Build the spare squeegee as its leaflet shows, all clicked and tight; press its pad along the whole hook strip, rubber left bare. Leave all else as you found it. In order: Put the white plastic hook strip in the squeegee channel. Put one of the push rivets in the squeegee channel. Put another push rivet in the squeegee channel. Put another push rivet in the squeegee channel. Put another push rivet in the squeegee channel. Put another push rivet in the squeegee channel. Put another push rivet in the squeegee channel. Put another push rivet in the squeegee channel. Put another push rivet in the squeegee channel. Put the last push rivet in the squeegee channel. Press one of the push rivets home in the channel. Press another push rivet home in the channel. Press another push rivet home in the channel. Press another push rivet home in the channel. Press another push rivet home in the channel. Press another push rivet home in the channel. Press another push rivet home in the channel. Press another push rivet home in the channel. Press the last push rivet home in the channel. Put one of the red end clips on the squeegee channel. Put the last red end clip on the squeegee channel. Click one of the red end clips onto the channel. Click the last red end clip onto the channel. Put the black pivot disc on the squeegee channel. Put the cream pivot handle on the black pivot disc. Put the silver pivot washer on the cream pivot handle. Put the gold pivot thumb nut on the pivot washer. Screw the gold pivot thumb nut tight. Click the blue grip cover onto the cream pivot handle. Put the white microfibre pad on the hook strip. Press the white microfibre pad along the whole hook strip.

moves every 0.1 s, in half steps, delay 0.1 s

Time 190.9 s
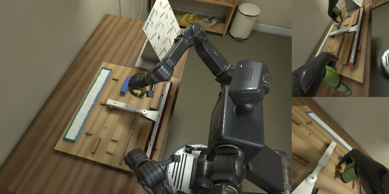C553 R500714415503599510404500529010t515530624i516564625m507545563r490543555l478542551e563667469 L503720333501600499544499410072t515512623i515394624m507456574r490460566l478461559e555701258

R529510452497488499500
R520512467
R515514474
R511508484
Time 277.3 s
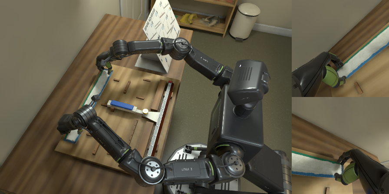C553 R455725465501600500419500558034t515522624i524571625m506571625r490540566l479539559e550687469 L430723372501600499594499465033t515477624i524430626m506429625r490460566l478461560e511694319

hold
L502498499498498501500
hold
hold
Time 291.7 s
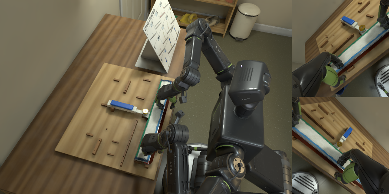C553 R534722406517598496403518519028t515525624i524568626m506568625r490540566l479539559e570665477 L518722350517598493592481464027t515474624i523432626m506432625r490460566l478461560e536694272

hold
R503502501 L503498501m500499500
R503492501 L503488501e503490501
R505484506i499501500 L502480505e500484504
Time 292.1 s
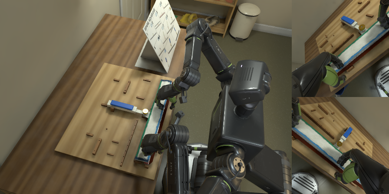C553 R534722406517599496403517519028t515525624i524567625m506568625r490540566l479539559e569666478 L518722350517598493592481464027t515474624i523432626m506432625r490460566l478461560e536694272

R510484526 L507484525
R515494544 L513494543
R511506534 L511504534
R504512514i501500500 L504512514
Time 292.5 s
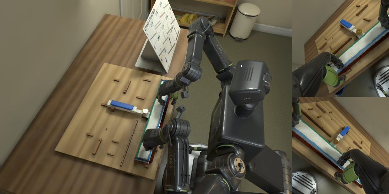C553 R536720412517598496403517519028t515525624i523568625m506568626r490540566l479539559e573667483 L520720356517598493592481464028t515474624i523432626m506431625r490460566l478461560e533690277

R502514499 L500514500
R501510497 L501512497
L502504499
R503500501 L502500499
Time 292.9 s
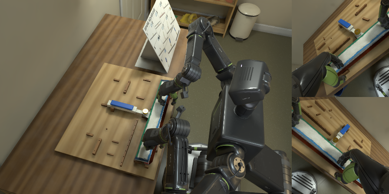C553 R536722412517599496403517519028t515525624i524568625m506568625r490540566l479539559e573668483 L520722356517598493592482464027t515474624i523432626m506432625r490460566l478461560e533691277

R503490501 L502490499
R502482504i500501500 L502482504i501499500
R508484523 L509484525
R513494543 L513494543
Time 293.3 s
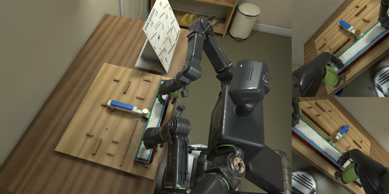C553 R536720412517598496403517519028t515525624i524568625m506568626r490540566l479539559e573667483 L520720357517598493592481464028t515474624i524432626m506431625r490460566l478461560e532690277

R511506534 L509504535
R504512514 L504512514i499500500
R502512499e502500499 L502514499
R501510497 L501510497
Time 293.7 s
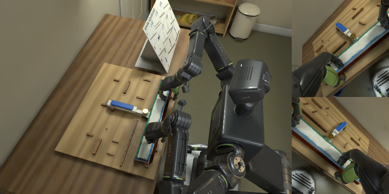C553 R538722418517598496403517519028t515525624i524568625m506568625r490540566l479539559e577670489 L522722362517598493592481464028t515474624i524431626m506431625r490460566l478461560e529688283

hold
R502502499 L500498500
R502492499 L500490500
R503484503 L502480504
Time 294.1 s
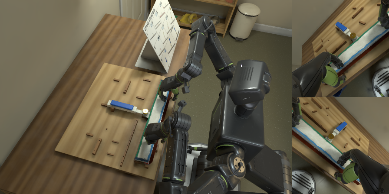C553 R538722418517599496403517519028t515525624i524568625m506568625r490540566l479539559e578669488 L521722362517598493592481464028t515474624i523432625m506432625r490460566l478461560e529688282

R508486523 L508484523e493476523
R513494543 L512494541
R511506534 L511504534
R504514514 L505512515
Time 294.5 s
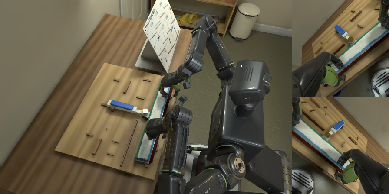C553 R539720424517598496403517519028t515525624i524569625m506568626r490540566l479539559e582671493 L523720368517598493592481464028t515474624i523432626m506432625r490460566l478461560e526684288

R500514500 L500514500
R501508497 L498512496
L501504497
R502500499 L502500499
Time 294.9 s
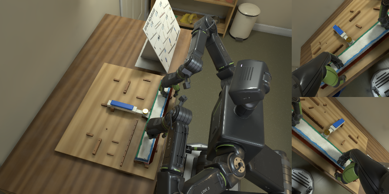C553 R539722424517599496403517519028t515525624i524568625m506568625r490540566l479539559e582672494 L523722368517598493592482464027t515474624i523432625m506432625r490460566l478461560e526685288

R499490498 L502490499m500499501
R501482502 L503482503i501499500
R508484523 L508484523
R514494542 L512494541
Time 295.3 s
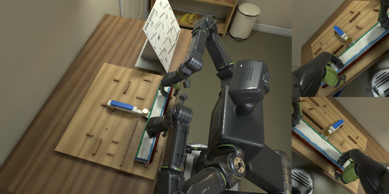C553 R539720424517598496403517519028t515525624i524569625m506568626r490540566l479539559e582672493 L523720369517598493592481464028t515474624i524431625m506431626r490460566l478461560e526684289

R511506534 L508506533
R504512514 L504512514i499501500
R499512498e503500501 L502514499
R500510496 L500510496
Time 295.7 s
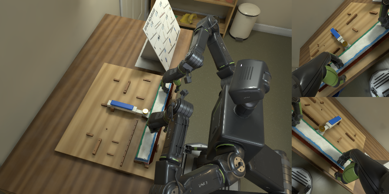C553 R541722430517598496403518519028t515525624i524568625m506568626r490540566l479539559e587675498 L525721375517598493592481465028t515474624i524432625m506431626r490460566l478461560e523682295

hold
R502502499 L500498500
R502492499 L500490500
R503482503 L503480501i500499500
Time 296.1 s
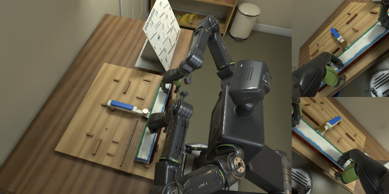C553 R541722430517599496403517519028t515525624i524568625m506568625r490540566l479539559e587675498 L525722375517598493592482464027t515474624i523432625m506432625r490460566l478461560e523682295

R507486521 L507484521
R514494540 L514494540
R510506533 L511506534
R504514514 L504512514e498494510
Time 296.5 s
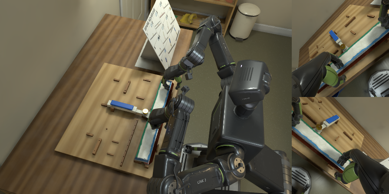C553 R543720436517598496403517519028t515525624i524569625m506568626r490540566l479539559e592678502 L526720380517598493592481464028t515474624i523431625m506431626r490460566l478461560e521679301

R500514500 L499514498
R500510496 L500510496
R501504497
L501502497
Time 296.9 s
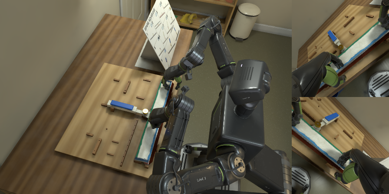C553 R543722436517599496403517519028t515525624i524568625m506568625r490540566l479539559e592678502 L526722381517598493592482465027t515474624i524432625m506432625r490460566l478461560e522679301

L501502497
R501500497
Li500501500
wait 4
Rm500502501 Li500500501
Ri500501501
R501498497 L501498497
R501488497 L501488497i500499500m500498501
R501480502500502500500 L505484506
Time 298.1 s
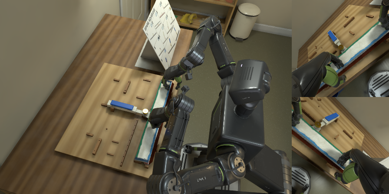C553 R543721436517598496403518519029t515525624i524569626m506569626r490540566l479539559e592678502 L526721380517598493592482464028t515474624i524432626m506431626r490460566l478461560e522679301

R501478508502508504500 L510488528i500500499m500499500
R506476517504518509500i500499499m500499499 L514498540m500501499
R508470527504528514500 L507508525
R513464534506534517500e532480499 L503514507
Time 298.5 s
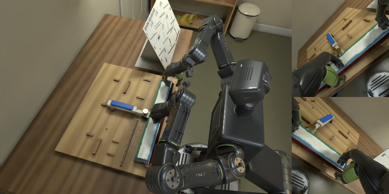C553 R543717439512599496405513528028t515525624i524568625m506569625r490540566l479539559e594677502 L528720386517598493592481464028t515474624i524432625m506431625r490460566l478461560e521676307

R520462535508534518500e539480500 L501514497
R535462535507524515500 L501508497
R559466535503498507500
R576470532501478502500 L502494499m500500501
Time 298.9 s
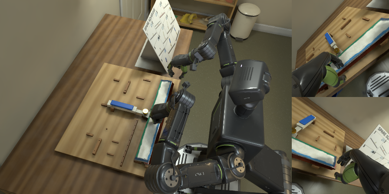C553 R549709447500600499412501547028t515525624i524568625m506568625r490540566l479539559e602674503 L528722386517598493592482464027t515474624i524432625m506432625r490460566l478461560e520677308

R577476529500474500500 L502484499
R565480523502476499500 L503480507
R546486514501482497500 L508488527
R527490507501490497500 L510500537
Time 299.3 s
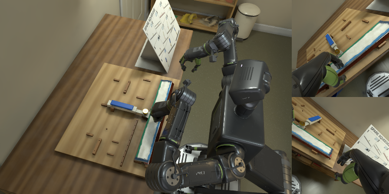C553 R565705453499600499404500529028t515525624i524568625m506568625r490540566l479539559e619685510 L529719389517598493592482464027t515474624i524432625m506432626r490460566l478461560e520675311

L506510524
R502498499500498500500 L501514506
L498514496
L498508496
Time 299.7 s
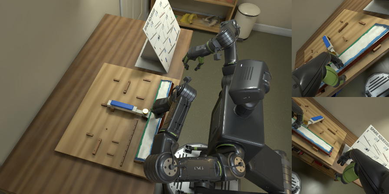C553 R566704454500600499404500527028t515525624i524568625m506568625r490540566l479539559e620686510 L530722393517598493592482465027t515474624i524432625m506432625r490460566l478461560e519675315

L501504497m500499500
L501498497
L501488497
L502482505i500499501
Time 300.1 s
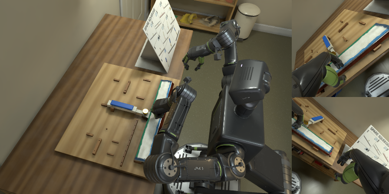C553 R566704454500600499404500527028t515525624i524568625m506568625r490540566l479539559e621687510 L530721393517598493592482465027t515474624i524432625m506432625r490460566l478461560e519676315

L508486527
R499498498 L511498539
L507510525i500500499e501492528
L501514506
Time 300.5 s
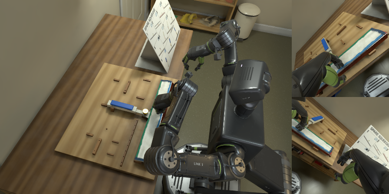C553 R566704454500600499404500527028t515525624i524568625m506568625r490540566l479539559e621686510 L532720398517598493592481464028t515474624i524431626m506432625r490460566l478461560e519673320

L500512496
L500508496
hold
L499496498
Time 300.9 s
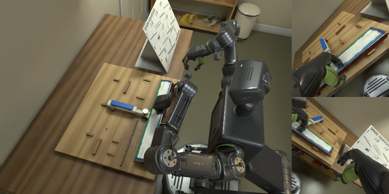C553 R566704453500600499404500527028t515525624i524568625m506568625r490540566l479539559e620686510 L532722399517598493592482465028t515474624i524432625m506432625r490460566l478461560e519674321

L499486498i500500501
L499480498
hold
hold
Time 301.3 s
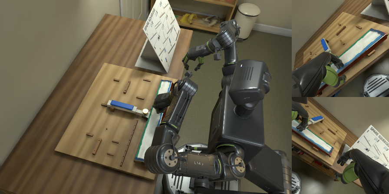C553 R566704453500600499404500527028t515525624i524568625m506568625r490540566l479539559e620687510 L532720399517598493592482465028t515474624i524431626m506432625r490460566l478461560e520673321

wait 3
R500498496
R499498494 L500500496
hold
L498498496
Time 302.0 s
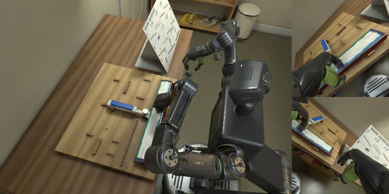C553 R566704453500600499404500527028t515525624i524568625m506568625r490540566l479539559e620686510 L532720398517598493592482465028t515474624i524432626m506432625r490460566l478461560e520673321

hold
hold
Rt500490500i500510500m500510500 L499482498t500510500i500490499m500490500
Rt500478500i500522500m500522500 L500466491t500522500i500478499m500478500
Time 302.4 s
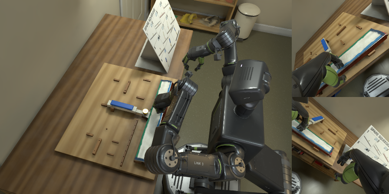C553 R566704453500600499404500527029t515525624i524568625m506569625r490540566l479539559e620686510 L532719398517598493592481465028t515475624i524431626m506431625r490460566l478461560e520673321

Rt500469500i500531500m500531500 L501460462502498504500t500532500i500469500m500469500
Rt501474499i500527499m500528500 L501466429502496505500t500526499i500473499m500472500
Rt500483498 L501472405503496507500t500517498
Ri500506499 L500476397501496508500
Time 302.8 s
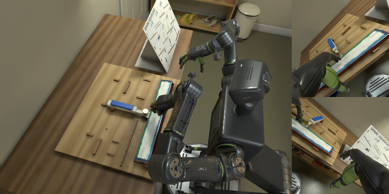C553 R566704453500600499404500527095t515493624i524603625m506603626r490540566l479539559e620686510 L532712388514599495593485466095t515507624i524397625m507397626r490460566l478461560e522671313

L501478394502496510500e537514398
L501480394501494508500i500499500
L501480394501494508500t500501500
L500480397501496508500
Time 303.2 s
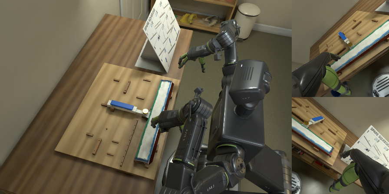C553 R566704453500600499404500527096t515488623i524606624m506606625r490540566l479539559e620686510 L532707366508600497595492469096t515512623i524394624m507394626r490460566l478461560e530675291

L500480402501496508500
L500482412501496506500
L501486434500496504500
L499492459
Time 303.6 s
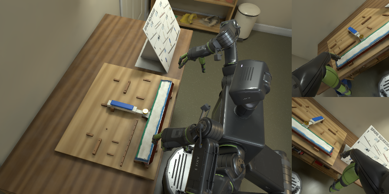C553 R566704453500600499404500527096t515488623i524606624m506606625r490540566l479539559e620686510 L532703345502600500596498472096t515512623i524395625m507394626r490460566l478461560e543686270

L498496481
L498498495500500500500
hold
hold
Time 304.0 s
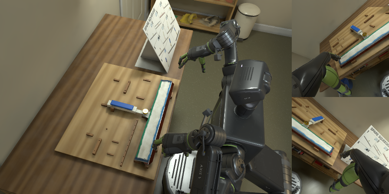C553 R566704453500600499404500527096t515488623i524606624m506606625r490540566l479539559e620686510 L532703342501600500596499473096t515512623i524395625m507394626r490460566l478461560e544688268

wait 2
L499500503
R497500503
hold
L498498501
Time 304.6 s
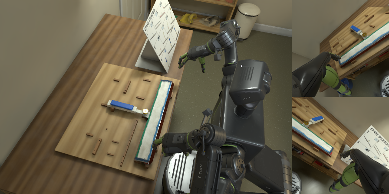C553 R566704453500600499404500527096t515488623i524606624m506606625r490540566l479539559e620686510 L532703342501600500596499473096t515512623i524395625m507394626r490460566l478461560e544688268

hold
hold
L501502517499502498500t500484502i500512501m500512500
L503506536
L504508549498502496500t500486501i500511500m500511500e476466535
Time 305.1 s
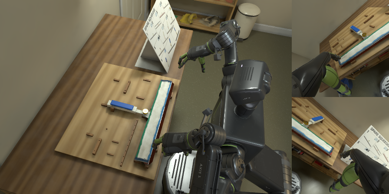C553 R566704453500600499404500527096t515488623i524606624m506606625r490540566l479539559e620686510 L532703344502600499596498472096t515509624i524398625m507396626r490460566l478461560e543687269

L504506553498502495500t500491499i500509499m500511499
L505506555499504494500t500491500i500510500m500512500
L505508555499504494500t500488500i500511500m500512500
L504508553t500488500i500512500m500512500
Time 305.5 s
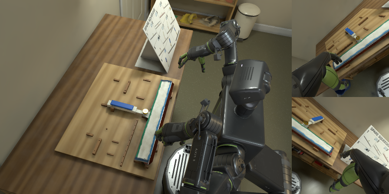C553 R566704453500600499404500527096t515488623i524606624m506606625r490540566l479539559e620686510 L534705355505600498595495470063t515492624i524414625m506413625r490460566l478461560e537680278

L504508553498502496500t500491500i500512500m500512500
L504508553500504496500t500491500i500511500m500511500
L501510552499504494500t500498500i500502500m500501500
L498512549t501490498i499505499m500504499r500500498l500500498
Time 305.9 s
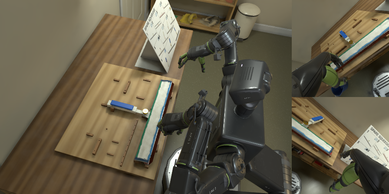C553 R566704453500600499404500527096t515488623i524606624m506606625r490540566l479539559e620686510 L535706366508600497594491468036t515479625i524429626m506428625r490460566l478461560e531674289

L496510550498502496500t500498499i500502499m500502499r500500499l501500500
L495510548500502496500t500492498i500506499m500506499r500500499l501500499
L494512546500502496500t499502501i500500501m500501501r500500501l500500501e487490543
L492514545498502496500t500496500i500501500m500502500r500499500l500501500e488490542
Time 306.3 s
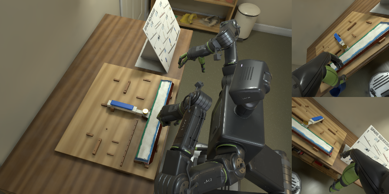C553 R566704453500600499404500527096t515488623i524606624m506606625r490540566l479539559e620686510 L534709377512599495594487467026t515473623i524433625m506432624r490460565l479461559e526672300

L493512547498502496500t500503501i500498501m500499501r500500501l500500501
L493512547500502496500i500499500
L494512546500502496500
L495516542
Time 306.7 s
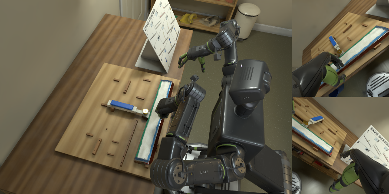C553 R566704453500600499404500527096t515488623i524606624m506606625r490540566l479539559e620686510 L533712388515599494593484466026t515473624i523432625m506432625r490460566l479461560e523670310

L493516538499502498500
L495518528
L497520519
L499520512502500499500
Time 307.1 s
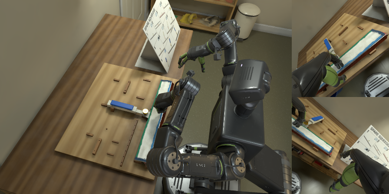C553 R566704453500600499404500527096t515488623i524606624m506606625r490540566l479539559e620686510 L532716397516598493592482465027t515474624i523432625m506432626r490460566l479461560e521671319

L499518507
L500512504
hold
hold
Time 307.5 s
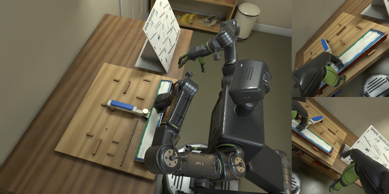C553 R566704453500600499404500527096t515488623i524606624m506606625r490540566l479539559e620686510 L532720398517598493592482464027t515474624i523432625m506432626r490460566l479461560e520672321

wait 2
L498498496
hold
L500498496
L500498496
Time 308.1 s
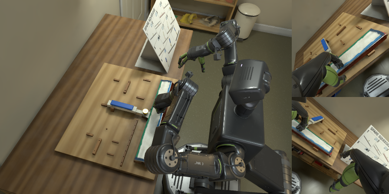C553 R566704453500600499404500527096t515488623i524606624m506606625r490540566l479539559e620686510 L532720398517598493592482464027t515474624i523432625m506432626r490460566l479461560e520672321

hold
hold
L501506497
L501514497
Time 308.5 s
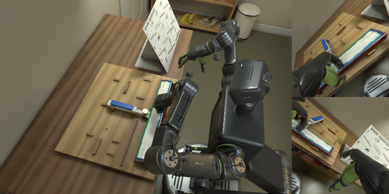C553 R566704453500600499404500527096t515488623i524606624m506606625r490540566l479539559e620686510 L532720398517598493592482464027t515474624i523432625m506432626r490460566l479461560e520673320

L501516497
L499512498
L499508498
L499506498
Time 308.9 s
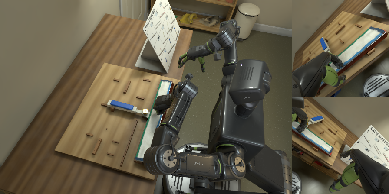C553 R566704453500600499404500527096t515488623i524606624m506606625r490540566l479539559e620686510 L532722398516598493592482464027t515474624i523433625m506432625r490460566l479461560e519674320

Lm500499500
hold
L501502497i501498500m500498500
L501498497i501498501m500498501
L501488497i501498501m500498501
L501480497
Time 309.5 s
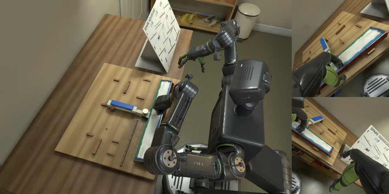C553 R566704453500600499404500527096t515488623i524606624m506606625r490540566l479539559e620686510 L532722398517598493592482464027t515474624i524432625m506432625r490460566l479461560e519674320

L499484498i500499500
L499492498i499500500m500501500
Li499501500
hold
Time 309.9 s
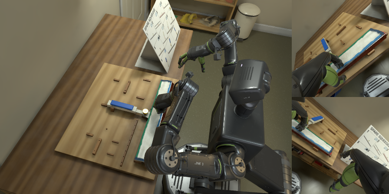C553 R566704453500600499404500527096t515488623i524606624m506606625r490540566l479539559e620686510 L532719398517598493592482464028t515474624i524431626m506432626r490460566l479461560e520673320

L499496498t500506500i500495500m500494500
L499482498t500518500i500483500m500482500
L500466491t500529500i500472499m500475500
L501462462501498502500t500531499i500469499m500469500
L499466428501496506500e522492431
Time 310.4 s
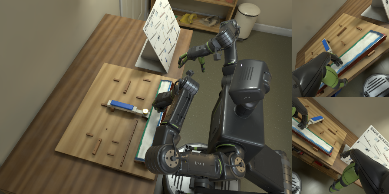C553 R566704454500600499404500527096t515488623i524606624m506606625r490540566l479539559e620686510 L532715397517598493592482465072t515497625i524409626m506411626r490460566l479461560e521671317

L500470406501496508500t500510498m500488499e527498409
L500476397503496507500
L499478395504496509500i500499500
L499480395502494510500
